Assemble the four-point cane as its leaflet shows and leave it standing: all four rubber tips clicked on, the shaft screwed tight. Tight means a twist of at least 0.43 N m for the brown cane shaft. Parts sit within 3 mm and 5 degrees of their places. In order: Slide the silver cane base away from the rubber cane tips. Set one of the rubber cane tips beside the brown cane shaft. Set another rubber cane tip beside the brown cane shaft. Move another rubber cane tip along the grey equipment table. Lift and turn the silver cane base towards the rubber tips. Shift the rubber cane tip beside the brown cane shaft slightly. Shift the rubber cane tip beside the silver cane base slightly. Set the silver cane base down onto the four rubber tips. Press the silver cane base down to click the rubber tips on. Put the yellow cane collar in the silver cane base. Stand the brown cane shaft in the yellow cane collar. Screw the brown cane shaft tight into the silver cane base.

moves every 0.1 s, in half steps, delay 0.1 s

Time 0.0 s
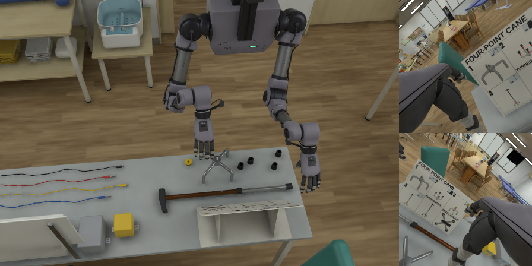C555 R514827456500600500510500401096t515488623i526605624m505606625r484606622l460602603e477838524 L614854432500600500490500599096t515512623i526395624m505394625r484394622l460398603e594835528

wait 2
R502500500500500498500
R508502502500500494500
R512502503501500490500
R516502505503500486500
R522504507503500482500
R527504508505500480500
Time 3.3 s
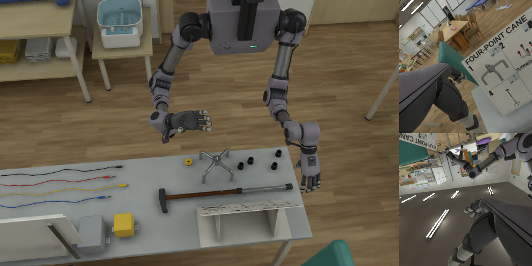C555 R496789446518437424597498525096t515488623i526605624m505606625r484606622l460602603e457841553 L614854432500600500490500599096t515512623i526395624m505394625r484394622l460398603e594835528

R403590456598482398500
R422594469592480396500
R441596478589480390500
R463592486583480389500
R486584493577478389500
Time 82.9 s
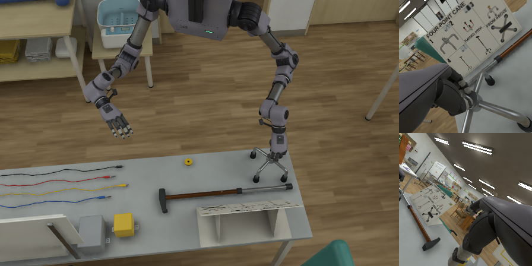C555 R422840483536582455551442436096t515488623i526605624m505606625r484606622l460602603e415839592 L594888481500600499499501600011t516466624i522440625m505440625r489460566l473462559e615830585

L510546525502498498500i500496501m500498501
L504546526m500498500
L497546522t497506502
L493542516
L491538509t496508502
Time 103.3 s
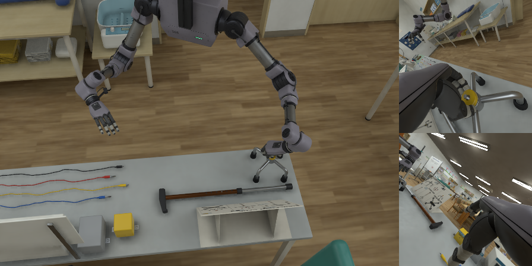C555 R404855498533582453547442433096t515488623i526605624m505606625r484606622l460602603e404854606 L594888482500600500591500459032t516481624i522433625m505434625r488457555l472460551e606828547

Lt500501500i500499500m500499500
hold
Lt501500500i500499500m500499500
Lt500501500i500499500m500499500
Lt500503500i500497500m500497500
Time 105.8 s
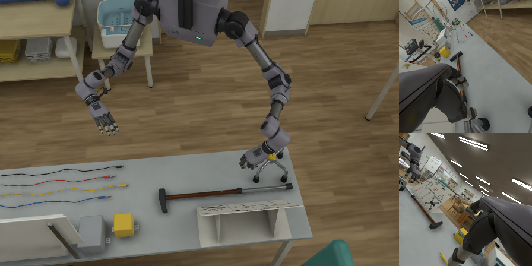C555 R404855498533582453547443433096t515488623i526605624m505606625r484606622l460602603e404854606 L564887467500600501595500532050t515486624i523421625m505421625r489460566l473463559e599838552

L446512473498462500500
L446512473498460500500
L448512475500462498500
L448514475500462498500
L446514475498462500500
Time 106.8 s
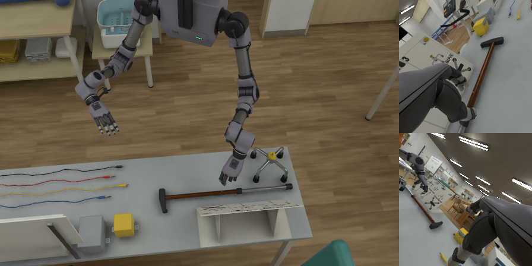C555 R404855498533582453547443433096t515488623i526605624m505606625r484606622l460602603e404854606 L536894453500600500550500587050t515486624i523421625m505421625r489460566l473463559e560857552

L448514475500462498500
L450514475500462498500
L448514473498462498500
L448516475498464498500
L452524477500466500500
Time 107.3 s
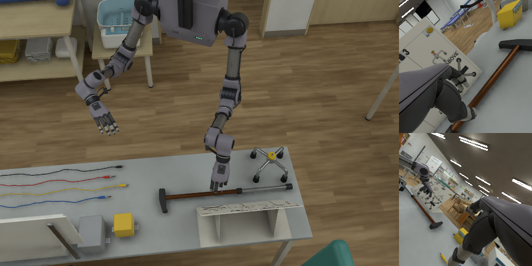C555 R404855498533582453547443433096t515488623i526605624m505606625r484606622l460602603e404854606 L522897446500600500516500599050t515486624i523421625m505421625r489460566l473463559e539856549

L461532480500472500500
L475538490500482498500
L492540498
L500528502
hold
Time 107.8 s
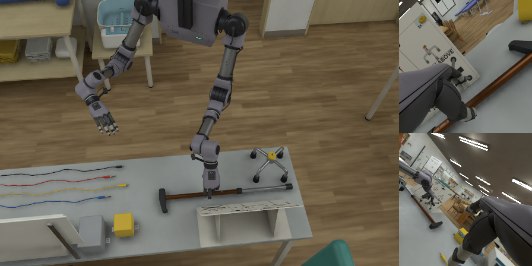C555 R403855498533582453547443433096t515488623i526605624m505606625r484606622l460602603e404854606 L515906443500600501498499600050t515486624i523421625m505421625r489460566l473463559e531854547

hold
hold
hold
L502516500t500498500i500502500m500502500
L502532498498500502500t500495500i500505500m500505500
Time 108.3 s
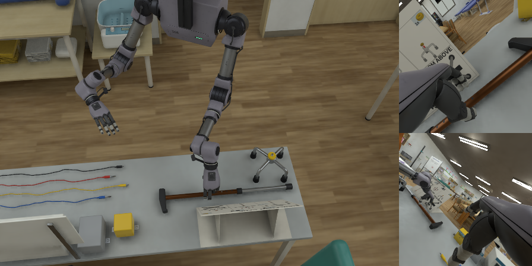C555 R404855498533582453547442433096t515488623i526605624m505606625r484606622l460602603e404854606 L515907443500600500499500600050t515486624i523421625m505421625r489460566l473463559e531854547

L502538498m500505500
L500534500500500500500t500495500i500505500m500505500
L498518500t500496500i500505500m500505500
L498506500t500496500i500505500m500505500
Lt500496500i500505500m500505500
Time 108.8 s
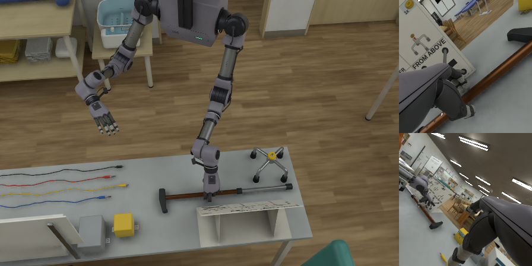C555 R403855498533582453547443433096t515488623i526605624m505606625r484606622l460602603e404854606 L515914443500600500499500600036t515479624i523429625m505428625r489460566l473463559e531853546

Lt500496500i500505500m500505500
Lt500496500i500505500m500505500
Lt500496500i499505500m500505500
Lt500495500i499505500m500505500
Lt500495500i500501500m500505500
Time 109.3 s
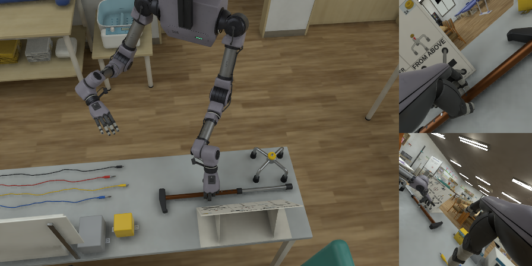C555 R404855498533582453547442433096t515488623i526605624m505606625r484606622l460602603e404854606 L515914443500600500499500600023t515474624i522436626m505436625r489460566l473463559e531853546

Lt500495500m500505500
Lt501492498i500506498m500504498
Lt502476491i499515495m500511494r500499498l500499498
Lt505462482i498522492m500518490r500500497l500500497
Lt505459479i498524491m500521489r500500497
L500498500i498524490m500521489r500500497l500500498
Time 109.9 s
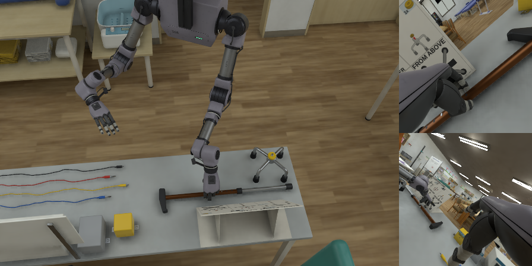C555 R404855498533582453547442433096t515488623i526605624m505606625r484606622l460602603e404854606 L515914443500600500499500600016t515469624i522438626m505439625r489460563l473463556e531853546

R500502500 L500490500r500500497l500500498
L500480500r500500497l500500498
L500462498t506460479r500499497l500500498
L500448498
L500430498r500499497l500499498
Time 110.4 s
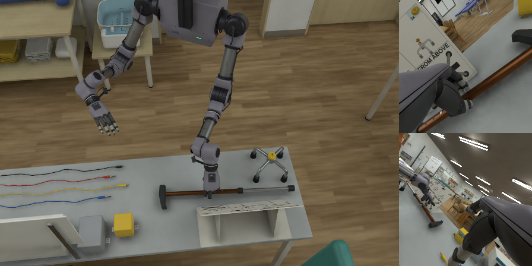C555 R404856498533582453547442433096t515488623i526605624m505606625r484606622l460602603e404854606 L515907443500600500499500600015t514469624i522438625m505439625r488459558l473462554e532854547

L500418500
L498406500500500502500
L494398500500502504500r500499499l500499499
L490392503502502506500
L488392505502502508500
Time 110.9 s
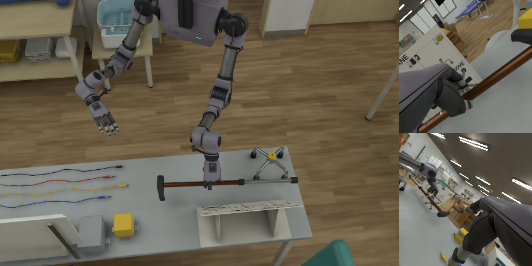C555 R404856498533582453547442433096t515488623i526605624m505606625r484606622l460602603e404854606 L514883444497600500499500600015t514469624i522438625m505439625r488458556l472461552e531853545

L483390509503504514500
L477398513503506518500t508460479r500499500l500499499
L471400516503508522500
L465404518506508526500
L459410523506510528500
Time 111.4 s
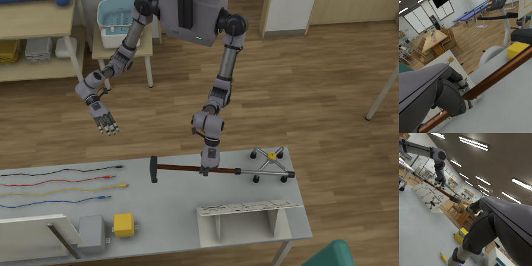C555 R404856498533582453547442433096t515488623i526605624m505606625r484606622l460602603e404854606 L507856448480598503505498600015t515469624i522438625m505439625r488457556l472460551e530849540

L455414525506512532500
L453420525506512534500
L452422527506512536500
L452426527508510536500
L450428527508510536500
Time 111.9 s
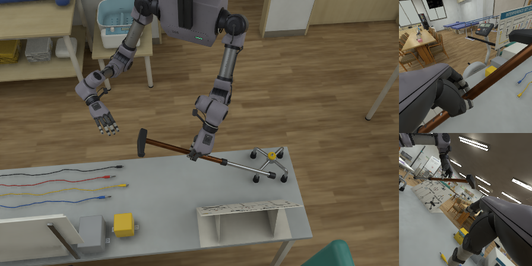C555 R404856498533582453547442433096t515488623i526605624m505606625r484606622l460602603e404854606 L495837455456589510515497599015t515469624i522438625m505439625r488457556l472460551e530846536

L450428527506512538500
L450430527506512538500
L450430527506512538500
L449430525506512536500
L448430527506512538500
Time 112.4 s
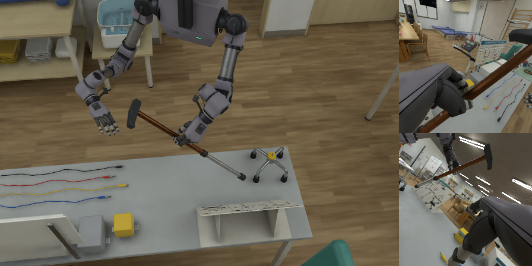C555 R404856498533582453547443433096t515488623i526605624m505606625r484606622l460602603e404854606 L480818463431569520526498596015t515469624i522438625m505439625r488457556l472460551e530844533

L448432527506512536500
L450432527506512536500
L449430525506510536500
L449432525506510536500
L446432527506512538500
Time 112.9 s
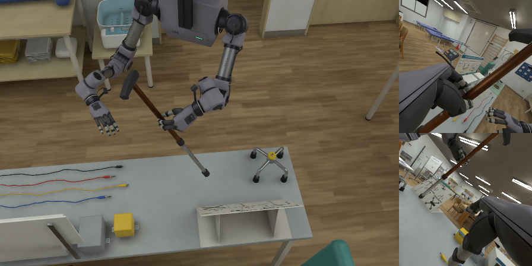C555 R404856498533582453547443433096t515488623i526605624m505606625r484606622l460602603e404854606 L464797471414540533537503593015t515469624i522438625m505439625r488457556l472460551e525841532

L448434527506512536500
L448436527506510536500
L451440525504510532500
L455446523504510530500
L465454518503508524500
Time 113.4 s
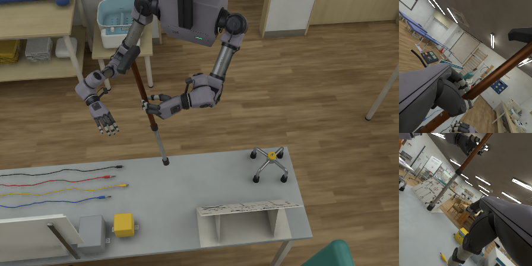C555 R403856498533582453547443433096t515488623i526605624m505606625r484606622l460602603e404854606 L451779479410511543544511589015t515469624i522438625m505439625r488457556l472460551e515839535

L471462516503506520500
L479474511503504514500
L486484507503502510500
L494492502
hold
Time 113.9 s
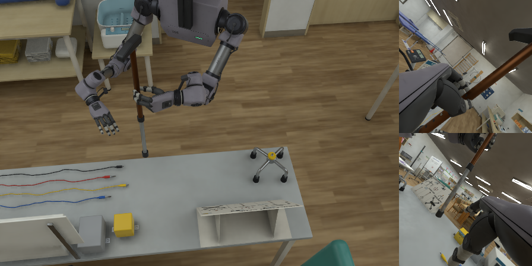C555 R404856498533582453547443433096t515488623i526605624m505606625r484606622l460602603e404854606 L446773482411500546546515588015t515469624i522438625m505439625r488457556l472460551e510838537

hold
B500503503
B498511510
B495522522
B492533533
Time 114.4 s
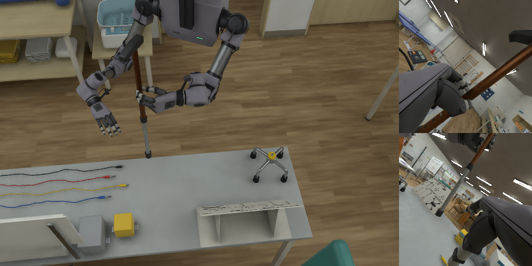C555 R411855494534582454549443434096t515488623i526605624m505606625r484606622l460602603e409854603 L454773479410499544543515589015t515469624i522438625m505439625r488457556l472460551e517838536

B489543543
B487552551
B485558558
B483563563
B483564564
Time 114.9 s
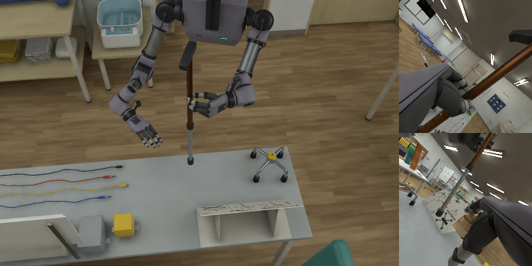C555 R466856478543582461560442445096t515488623i526605624m505606625r484606622l460602603e442854584 L511773472403500525525515596015t515469624i522438625m505439625r488457556l472460551e561838540

B483564565
B484561562
R498498500 B485557558
B487552552
B489544544
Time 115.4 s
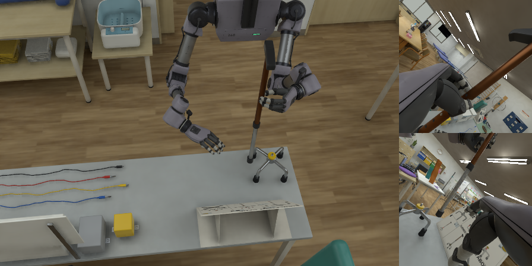C555 R526855473550582471570443458096t515488623i526605624m505606625r484606622l460602603e476854572 L571773476400500505505515599015t515469624i522438625m505439625r488457556l472460551e601838551

B492534534
B495522523
B497510511
L494498498
hold
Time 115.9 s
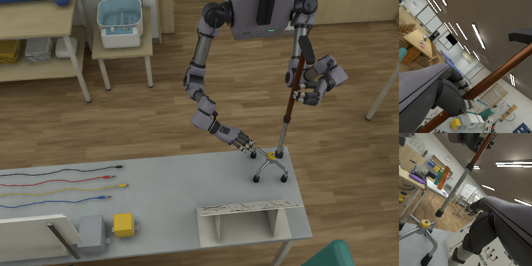C555 R552855475552582476574443465096t515488623i526605624m505606625r484606622l460602603e498854569 L597773482400500496496515599015t515469624i522438625m505439625r488457556l472460551e624838562

hold
hold
hold
hold
hold
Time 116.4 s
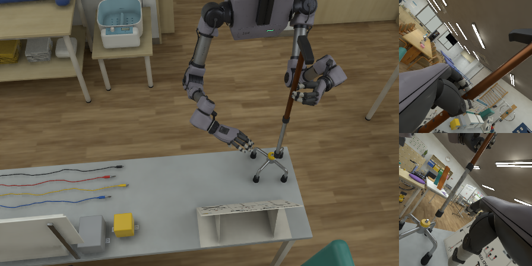C555 R552855475552582476574443465096t515488623i526605624m505606625r484606622l460602603e498854569 L596773482400500496496515599015t515469624i522438625m505439625r488457556l472460551e624838562

Lt508459478l501503503
hold
Ll501503503
hold
hold
Lt506459478
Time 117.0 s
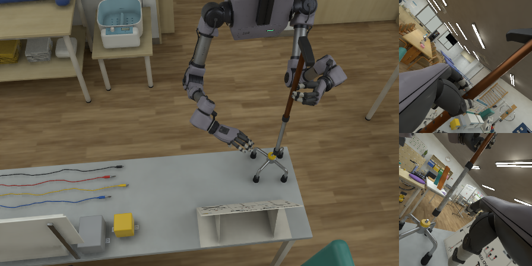C555 R552855475552582476574443465096t515488623i526605624m505606625r484606622l460602603e498854569 L596773482400500496496515599015t516469624i522438625m505440625r488457556l473464554e624838562

hold
hold
hold
L500502500
L500504500
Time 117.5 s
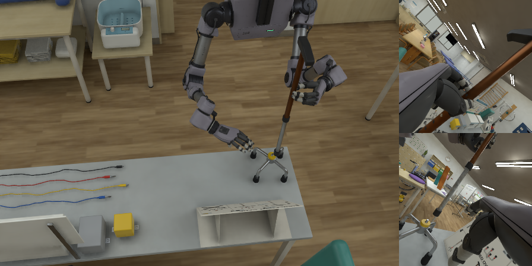C555 R552855475552582476574442465096t515488623i526605624m505606625r484606622l460602603e498854569 L596773482400500496496515599015t515469624i522438625m505440625r488457556l473464554e624838562

L500508498502500502500
L498510498
L498512498502500502500
L498514500502500502500
L498514498502500502500
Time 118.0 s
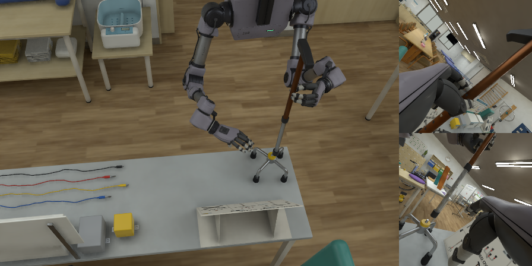C555 R552855475552582476574443465096t515488623i526605624m505606625r484606622l460602603e498854569 L596775482400499496495513599015t515469624i522438625m505440625r488457556l473464554e623840563

L498512498502500502500
L500508498
L500506500
hold
hold
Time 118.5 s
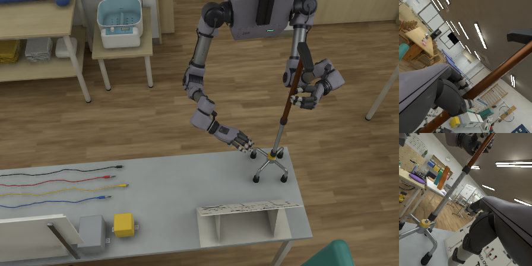C555 R552855475552582476574442465096t515488623i526605624m505606625r484606622l460602603e498854569 L596778481400498496495512599015t515469624i522438625m505440625r488457556l473464554e623841564

hold
hold
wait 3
L500500502
hold
L500502504
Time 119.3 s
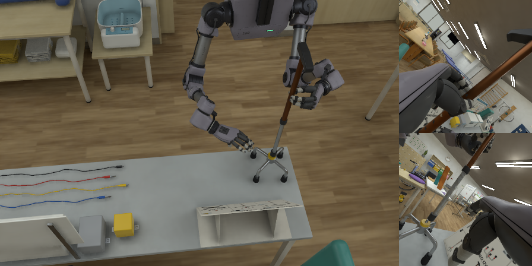C555 R552855475552582476574442465096t515488623i526605624m505606625r484606622l460602603e498854569 L596778482400498496495512599015t515469624i522438625m505440625r488457556l473464554e623841565

L500502504
L498502506
L498500506
L500500504
L500500504
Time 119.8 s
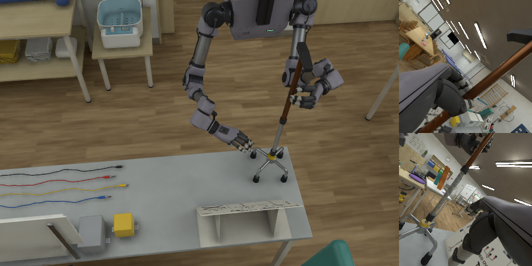C555 R552855475552582476574443465096t515488623i526605624m505606625r484606622l460602603e498854569 L596779483400498496495512599015t515469624i522438625m505440625r488457556l473464554e622842566

L500502502
L500506500
L500506500
L500506500
L500506500
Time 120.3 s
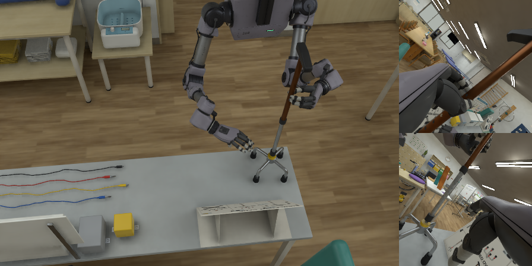C555 R552855475552582476574442465096t515488623i526605624m505606625r484606622l460602603e498854569 L596780484400498496495512599015t515469624i522438625m505440625r488457556l473464554e622843567

L500508498
L500506500
L500508500
hold
hold
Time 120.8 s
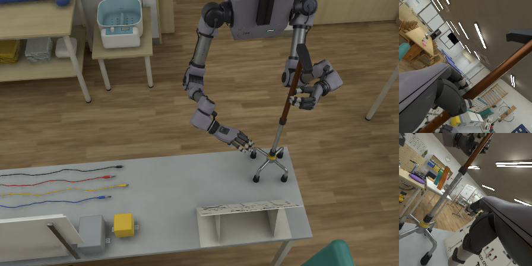C555 R552855474552582476574442465096t515488623i526605624m505606625r484606622l460602603e498854569 L596781483400497495495512599015t516469624i522438626m505440625r488457556l473464554e622843567

hold
R500454500498498498500t500503501i500497501m500496500r500497500l501498501 L498508498502514500500t502478492i499512496m500511495
R502406498496494496500t500506502m500498500r500496500 L500508496502526500500t499500500i500501500m500501500
R504382494496492496500t500521504i499490503m500494501 L502508494502526498500t500501500i500499500m500499500
R504386496498492496500t500501500i500499500m500499500 L502506498502518498500
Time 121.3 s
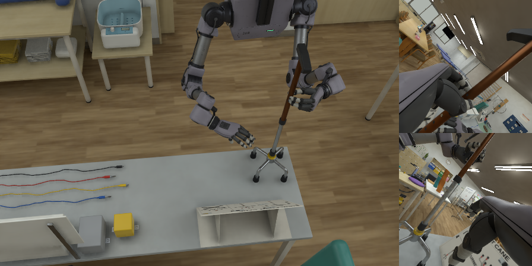C555 R552843474554580475574441468096t515492624i526603625m505604625r484603622l461600604e496852566 L596782483400497507506512599018t516471625i522437626m505439625r488457556l473464554e627842565

R502386498498492496500m500499500 L502504502500510500500t500500499i500499500m500499500
R502388496496494496500 L500502500500504500500
R504386496496494496500 Lt500505499i500496499m500496499
R504390496496492496500 Lt499507500i501492499m500492499r500502504l500499503
R504386496496492494500 Lt499509501i501488499m500487499r500501505l500499504
